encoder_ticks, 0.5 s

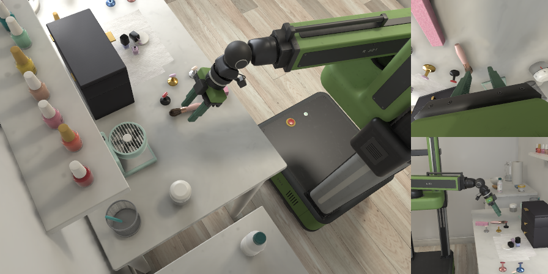R joints -71 9 5 -60 -11, 245 629 66, 9 50 -86, -99 16 -1, 46. Torso joints 546. Camera -209 923 1005, 34 -28 -90, -53 -85 7
1240,9,2105,1369,1923,46,546

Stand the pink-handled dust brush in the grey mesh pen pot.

1294,10,2113,1262,1871,46,547
